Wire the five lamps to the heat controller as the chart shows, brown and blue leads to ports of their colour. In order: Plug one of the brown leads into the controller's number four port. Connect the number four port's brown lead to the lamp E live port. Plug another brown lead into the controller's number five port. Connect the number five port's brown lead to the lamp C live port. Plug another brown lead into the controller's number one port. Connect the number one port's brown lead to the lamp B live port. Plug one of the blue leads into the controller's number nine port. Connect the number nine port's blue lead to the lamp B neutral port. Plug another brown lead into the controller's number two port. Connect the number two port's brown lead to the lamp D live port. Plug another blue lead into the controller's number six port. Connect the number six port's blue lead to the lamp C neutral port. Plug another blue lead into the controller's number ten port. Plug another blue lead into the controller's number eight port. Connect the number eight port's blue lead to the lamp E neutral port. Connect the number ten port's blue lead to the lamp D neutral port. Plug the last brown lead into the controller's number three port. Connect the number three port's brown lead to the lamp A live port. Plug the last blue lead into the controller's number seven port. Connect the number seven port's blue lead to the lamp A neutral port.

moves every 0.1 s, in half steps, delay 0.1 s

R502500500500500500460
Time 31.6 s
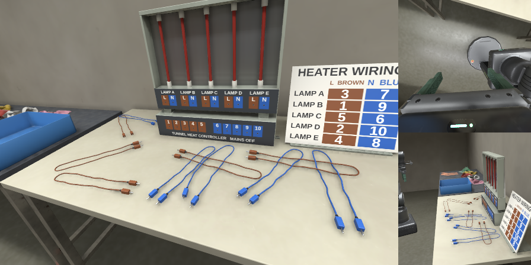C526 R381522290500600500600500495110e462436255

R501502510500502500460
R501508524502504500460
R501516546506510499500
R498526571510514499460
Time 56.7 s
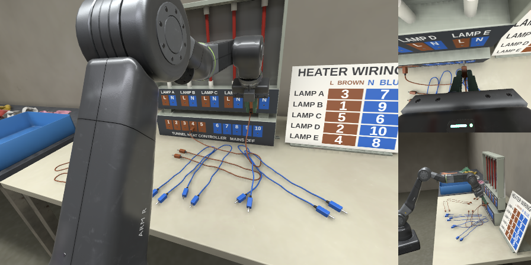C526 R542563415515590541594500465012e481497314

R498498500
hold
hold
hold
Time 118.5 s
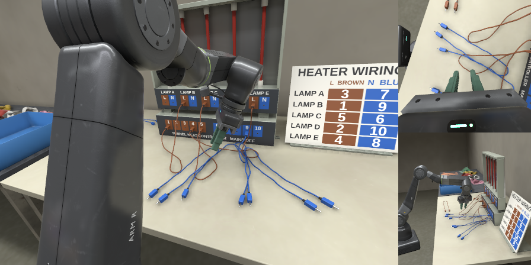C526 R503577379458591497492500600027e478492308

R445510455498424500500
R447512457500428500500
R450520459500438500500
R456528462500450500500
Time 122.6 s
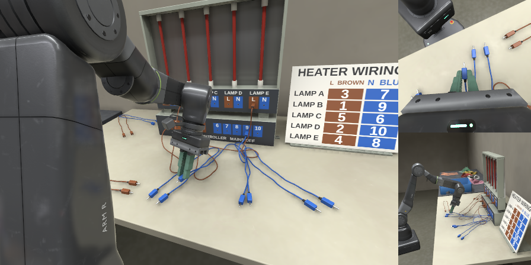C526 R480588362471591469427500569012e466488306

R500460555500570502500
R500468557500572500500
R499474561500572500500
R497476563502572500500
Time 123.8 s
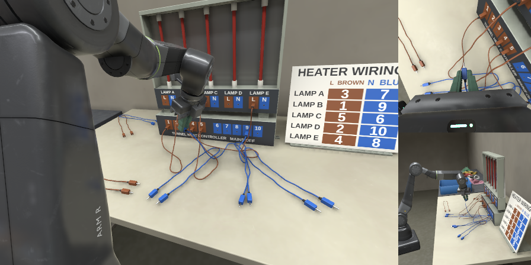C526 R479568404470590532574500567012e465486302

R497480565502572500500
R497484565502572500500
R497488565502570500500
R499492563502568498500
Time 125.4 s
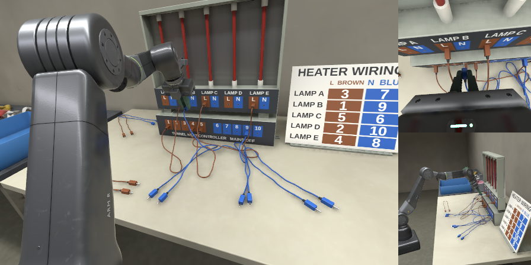C526 R481563439516590541594500465012e456500324

hold
hold
hold
hold
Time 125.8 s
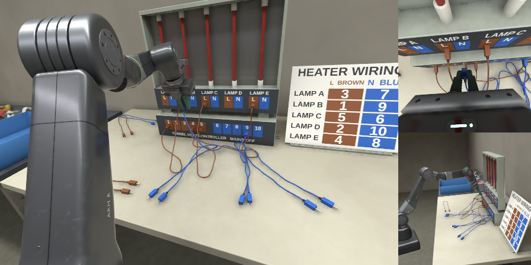C526 R481563439516590541594500465012e456500324

hold
hold
R508500517
R515500534
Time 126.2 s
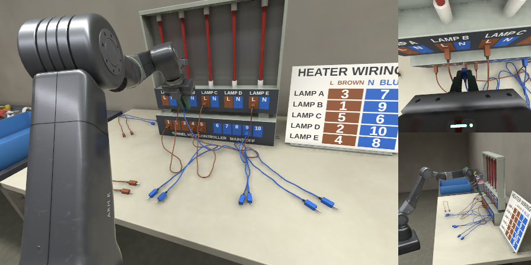C526 R481563439516590541594500465012e456500324

R515502536
R512498527
R509498519
R507498517
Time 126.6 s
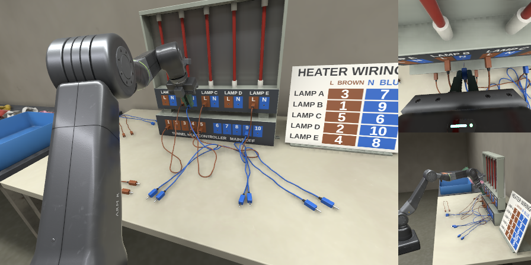C526 R485563446516590541594500465012e457506331

R504498516
R507498517
R509498519
R509498519
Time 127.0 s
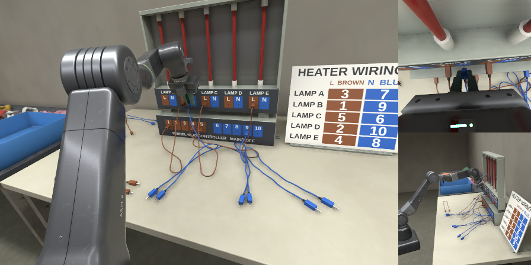C526 R486563450515590541594500465012e458511336

R508500517
hold
R505500509
hold
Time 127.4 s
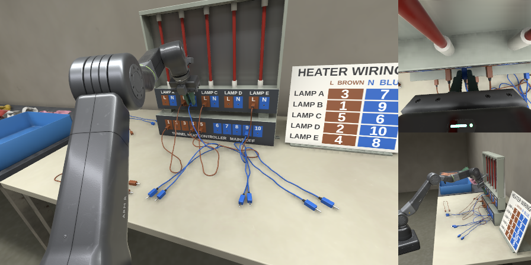C526 R486563451515591540594500465012e458514338

hold
R503498504502500500500
R500498498500500500500
R499498496
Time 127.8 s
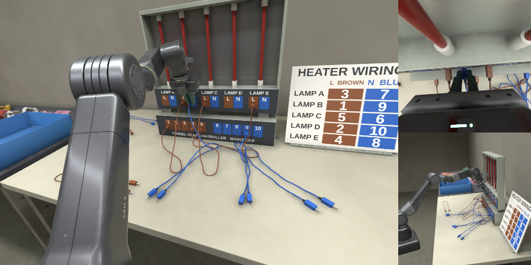C526 R486563451515591539594500465012e458513338

hold
hold
hold
hold
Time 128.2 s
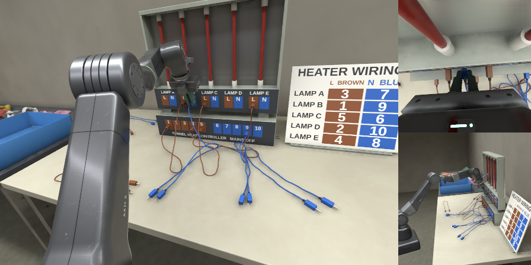C526 R486563451515591539594500465012e458513338

R500498498500500500515
hold
hold
hold
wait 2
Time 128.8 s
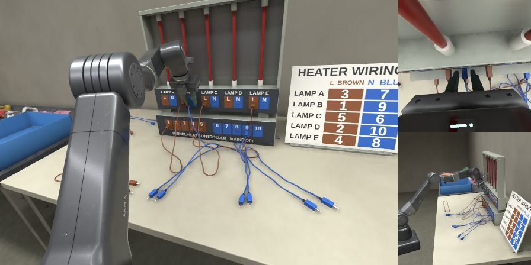C526 R486563451515591539594500465027e458513338

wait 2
R497492490
R493486479500502500500
R487478465500506500500
R479474452500508500500
R465480436500518502500
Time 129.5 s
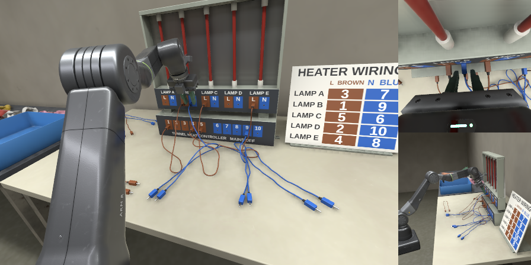C526 R485561447516591539593500463027e457508333

R455492424500532500500
R444510417500544500500
R435526412500552500500
R432532409500558500500
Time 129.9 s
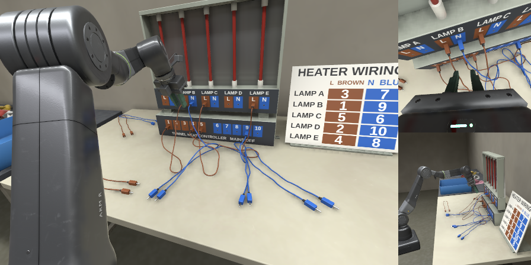C526 R473560429525591534579501439027e449495317

R430534409498560500500
R430536409498560500500
R430538409500562500500
R430536409500562500500
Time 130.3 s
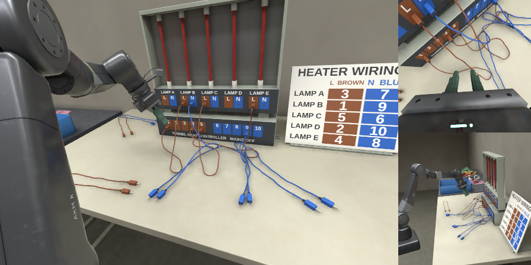C526 R459567411537591521549500413027e443491310

R431538411498560502500
R433538413498558502500
R435538414498556500500
R443540425498548500500
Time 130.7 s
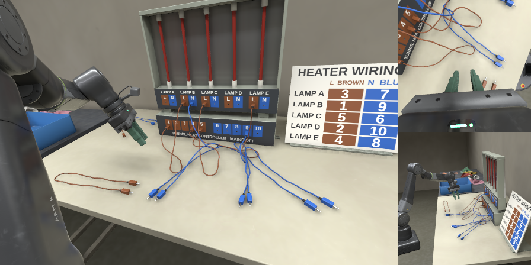C526 R444576392542591503505501400027e436490306

R453542438498536502500
R467538454500522502500
R479530469500512502500
R487522480498508502500
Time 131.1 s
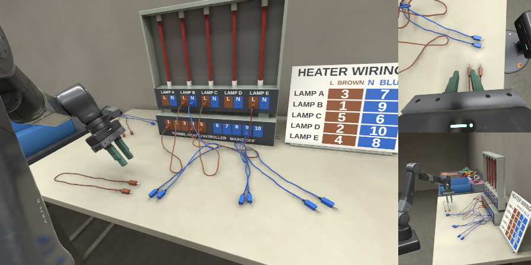C526 R433585378542590491477501403027e432490304

R492514487
R497508492
R499504496500500500500
R499502496
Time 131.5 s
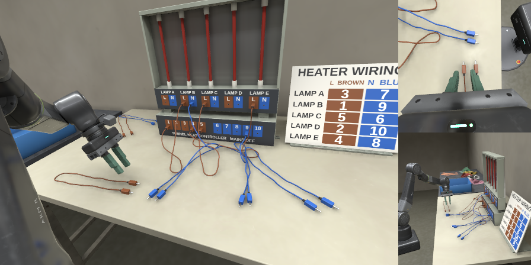C526 R431589375541591489474500403027e431491304

hold
hold
hold
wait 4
R506510499500502500500
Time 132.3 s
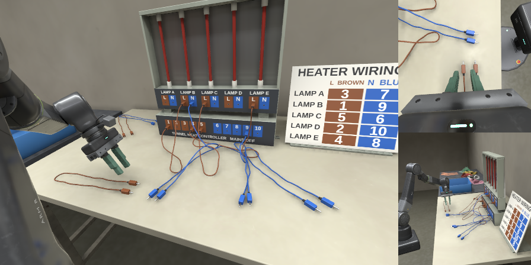C526 R431589375541591489474500403027e430491305

R508522501
R510536501500504500500
R512546500
R510544499500502500500
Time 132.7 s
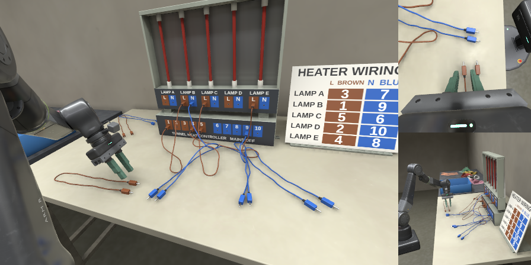C526 R433595375541591488472500404027e430492307

R508534497
R506520497502502500500
R506512497
hold
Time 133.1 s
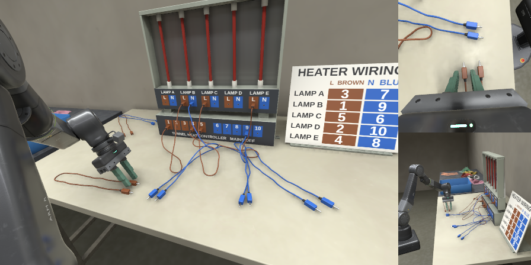C526 R434603375541590487470500404027e429495311

hold
R500498500500500502473
hold
R502498498
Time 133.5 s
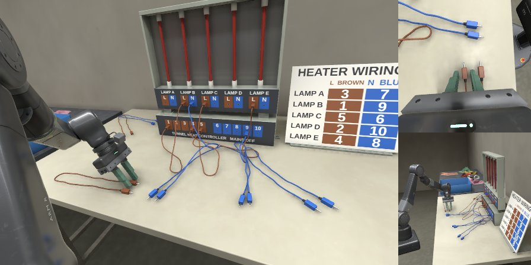C526 R434603375540591487470500405027e429495311

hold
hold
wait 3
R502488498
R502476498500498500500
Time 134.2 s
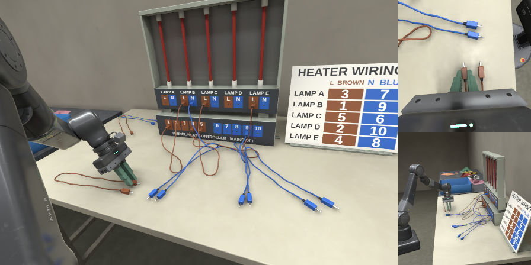C526 R434603375540591487470500404012e429495311

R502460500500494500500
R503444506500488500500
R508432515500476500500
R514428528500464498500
